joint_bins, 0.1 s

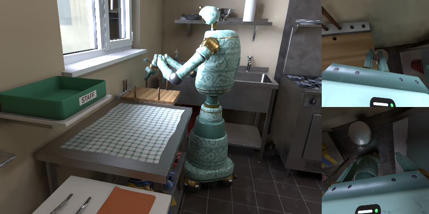R joints 29 -14 14 95 94 154 98, 465 -242 900, 0 0 -100, 0 -100 0, 110. L joints 44 16 -44 98 54 -100 59, 559 72 979, 54 -19 -82, -34 -94 0, 13. Torso joints 396. Base. Camera -38 1885 1413, 23 -91 -34, -97 -26 3

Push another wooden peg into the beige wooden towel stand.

128 128 128 128 128 128 128 255 128 128 128 127 127 130 127 0 128 128 128 128
